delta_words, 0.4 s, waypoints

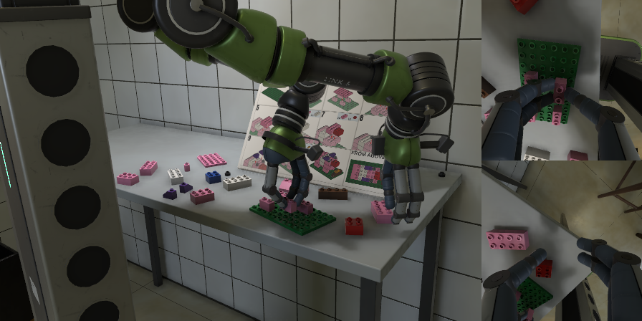R 255 335 712, 0 100 0, 4 0 -100, 42, tips 0 -30 146, 12 29 146, -12 29 147. L 72 349 804, 3 100 4, -78 5 -62, 9, tips 0 11 144, 12 -16 146, -12 -16 146. Base. Camera 1138, -2 31 95, 100 6 0

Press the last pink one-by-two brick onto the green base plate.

R right 0 tipaway 0 close 1t500500499i500500500m500501500 L left 1 down 5 away 1 cw 1 tipright 1 close 9t500479488i500518492m500518492 B500500500
